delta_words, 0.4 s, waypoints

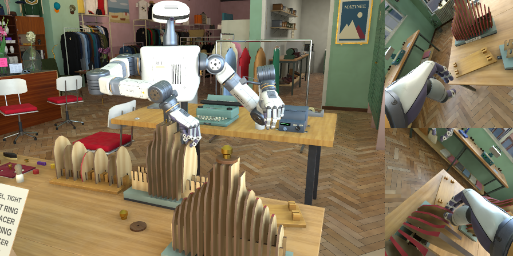R -16 385 1232, -1 100 4, 96 2 -28, 2, tips 16 41 124, 21 59 126, 5 57 124, -10 40 67, -22 39 60. L 302 345 1334, 0 100 0, -11 0 99, 23, tips 15 -28 124, 23 -66 126, 6 -66 125, -10 -40 66, -21 -39 59. Base. Camera 637, 0 26 97, 100 1 0

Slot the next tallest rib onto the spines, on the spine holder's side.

R left 1 down 2 tipaway 2 tipleft 5 close 2t499507497i500497499m500496498r500500500l500500499 L right 0 open 1t500501500i499500500m500500500r500500501l500500500 B500500500
